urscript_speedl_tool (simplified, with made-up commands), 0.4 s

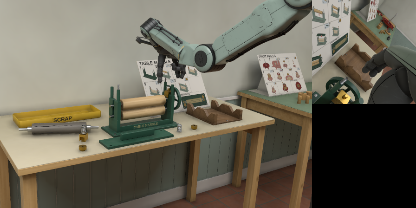R 80 325 1652, 8 100 1, 75 -7 65, 104, tips 20 -4 149, 30 117 150, 8 121 150, -13 48 80. Base. Camera 558, 1 27 96, 100 -5 0

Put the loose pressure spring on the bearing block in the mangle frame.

speedl(in_tool([-0.068, -0.014, -0.020, -0.09, -0.02, -0.99]), a=5)
rq_move(95)
set_thumb([0.000, 0.034, 0.000])
set_index([0.000, -0.034, 0.000])
set_middle([0.000, -0.033, 0.000])
set_ring([0.000, 0.000, 0.000])
set_base([0.000, 0.000, 0.000])
